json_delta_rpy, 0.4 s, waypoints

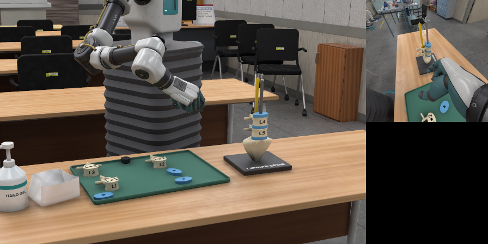R 434 -323 200, -31 54 -78, 90 44 -5, 39, tips 15 10 124, 15 84 125, 6 43 74, -10 40 66, -21 39 60. Base. Camera 1431 -1536 575, -62 74 -26, 76 65 1

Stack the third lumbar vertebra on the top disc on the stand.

{"arm": {"position": {"x": -122.8, "y": -98.6, "z": -55.8}, "rotation": {"roll": 8.5, "pitch": -0.8, "yaw": -8.9}, "grip": 0.43, "thumb": {"thumb_x": 0.0, "thumb_y": -1.7, "thumb_z": 0.0}, "index": {"index_x": 0.0, "index_y": 1.5, "index_z": 0.0}, "middle": {"middle_x": 0.0, "middle_y": 0.0, "middle_z": 0.1}, "ring": {"ring_x": 0.0, "ring_y": -0.1, "ring_z": 0.0}, "little": {"little_x": 0.1, "little_y": 0.4, "little_z": -0.5}}, "base": {"forward": -0.1, "left": -0.1, "turn_left": 0.0}}
